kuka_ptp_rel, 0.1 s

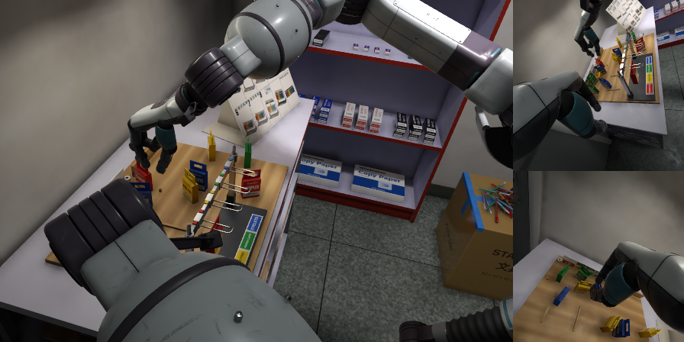R joints 138 23 -111 95 66 -66 87, 838 32 231, 6 3 -100, 99 -10 5, 4, tips 21 41 154, 24 76 155, 9 55 91. L joints 134 70 -100 103 111 -59 -26, 710 332 253, 0 0 -100, -57 82 0, 11, tips 21 -36 153, 23 -81 155, 9 -54 93. Torso joints 421. Base. Camera 482 660 756, 16 -78 -60, -96 -26 8

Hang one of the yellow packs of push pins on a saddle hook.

R: PTP_REL {A1 -1.60, A2 -0.28, A3 -0.42, A4 -2.53, A5 -0.72, A6 1.99, A7 -2.34}
R: GRIP(4.6)
L: GRIP(11.6)
